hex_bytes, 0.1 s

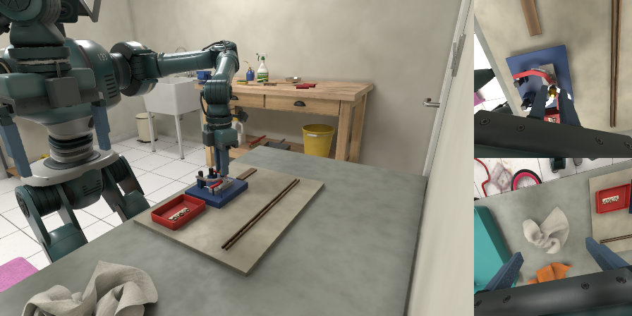R -262 148 409, 0 100 0, 56 0 83, 110. L -51 321 729, 0 100 0, 50 0 -87, 20. Base. Camera 413, -1 37 93, 100 3 0

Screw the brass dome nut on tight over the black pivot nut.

8008008008008008000007FB7FF8017EC8005F5EEF800800800
